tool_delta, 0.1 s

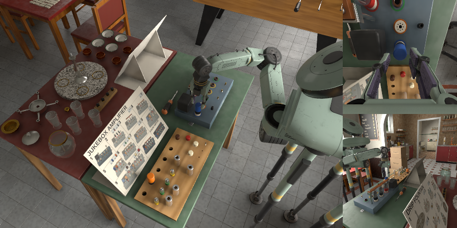R 118 1056 880, 0 100 0, 89 0 -46, 43. Base. Camera 1189, -1 79 61, 100 2 0

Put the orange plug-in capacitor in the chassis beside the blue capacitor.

R471498487500500500503 B500500500
